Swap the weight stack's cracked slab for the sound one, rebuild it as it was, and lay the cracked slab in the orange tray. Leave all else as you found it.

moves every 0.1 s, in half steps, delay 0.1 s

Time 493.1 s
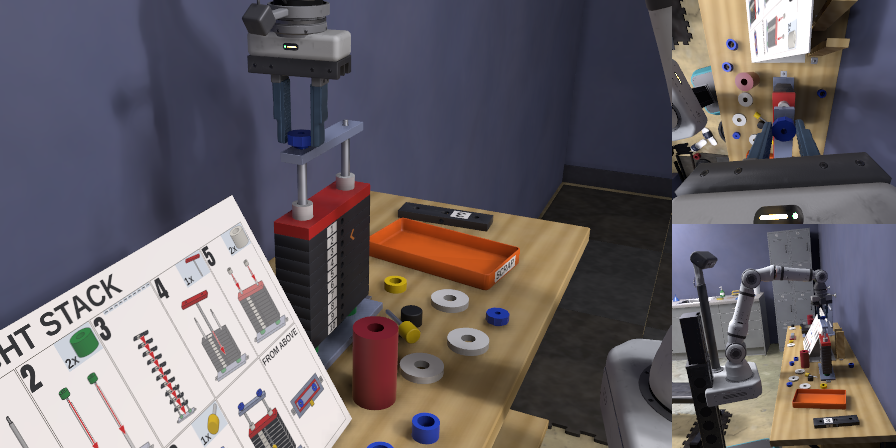C523 R487564463499600500403499525032e577498440

R498500501501378497500
R498500501501378497500
R498500501501378497500
R498500501502380499500
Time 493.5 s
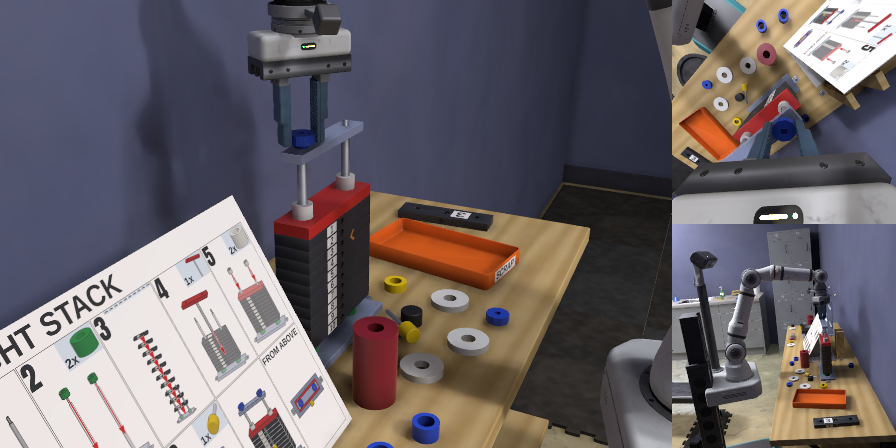C523 R487564463499600500423500437032e577498440

R498500501502378499500
R498500501501378497500
R498500501501378497500
R498500501502380499500
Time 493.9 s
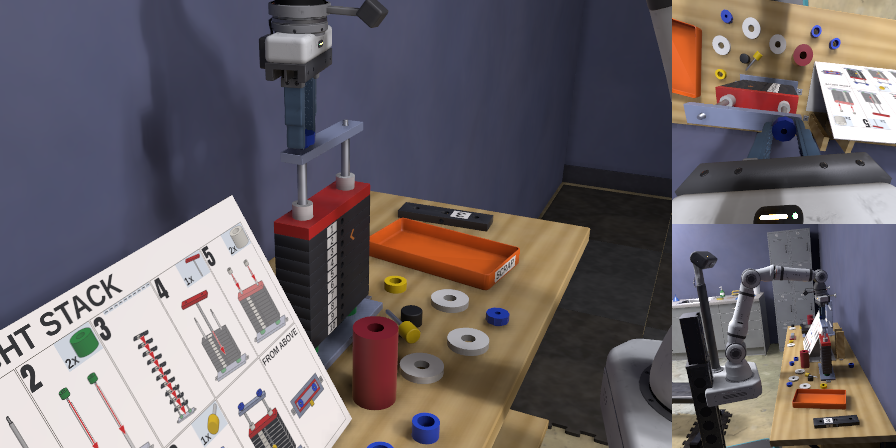C523 R487564463500600500495500400032e577498440

R498500501502380499500
R498500501502378499500
R498500501503378501500
R498500501501378502500
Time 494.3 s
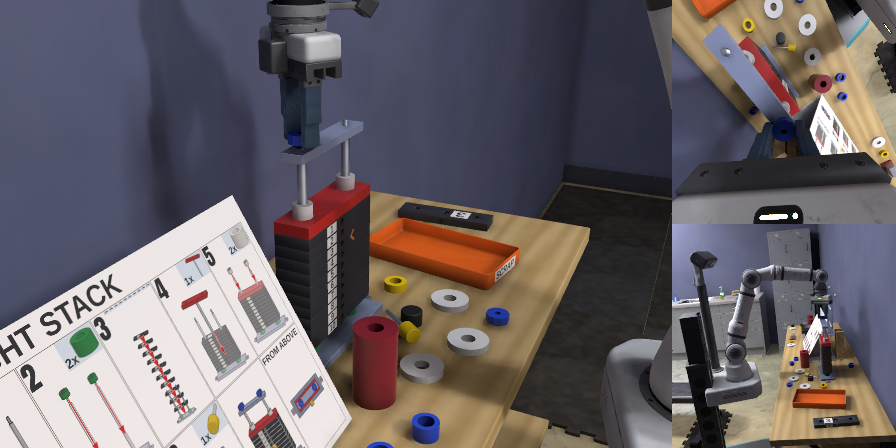C523 R487564463500600500571500429032e577498440

R498500501500380500500
R498500501502380499500
R498500501502378499500
R500500500500378500500
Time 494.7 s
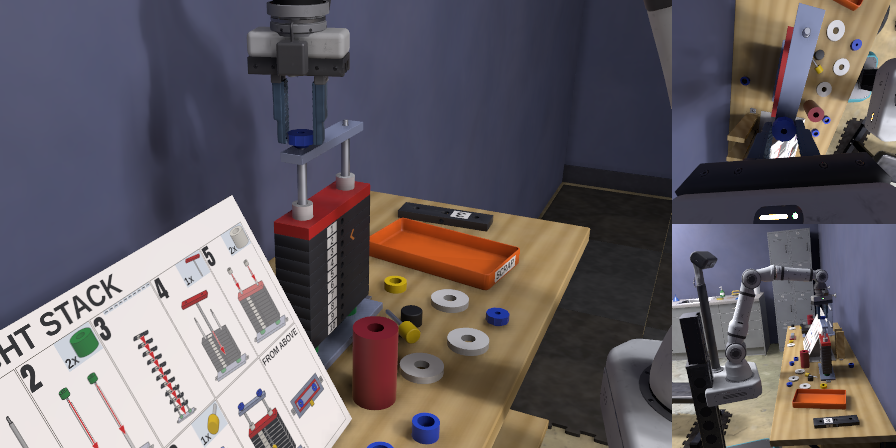C523 R487564463500600500600500504032e577498440

R500500500500378500500
R500500500500382500500
R500500500500390500500
R500500500500428500500
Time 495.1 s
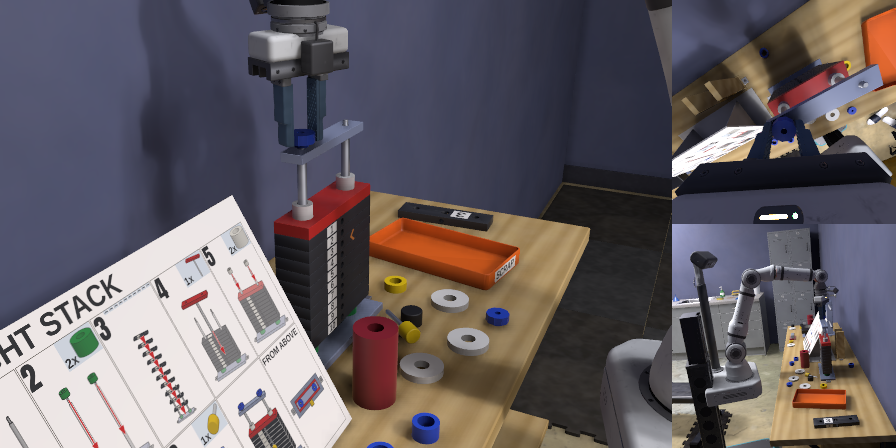C523 R487564463499600500565500576032e577498440

R500500500500468500500
hold
hold
R500500500500502500510
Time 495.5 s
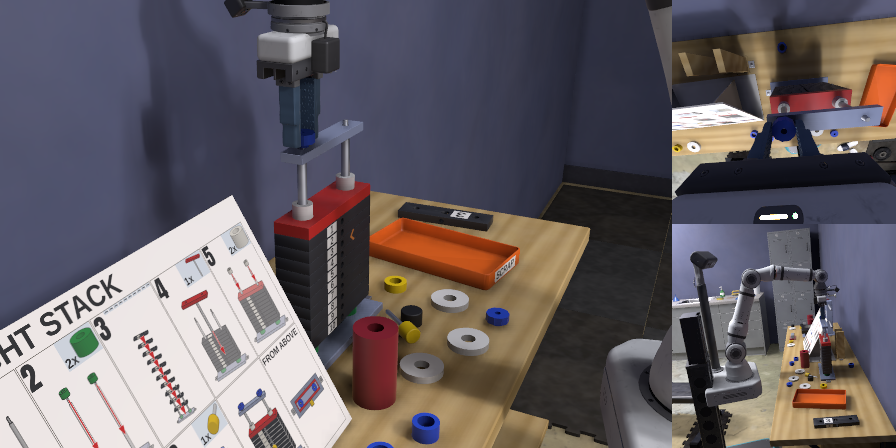C523 R487564463499600500545500589032e577498440

R500500500502504499500
R500500500500506500500
R500500500500514500500
R500500500500550500500
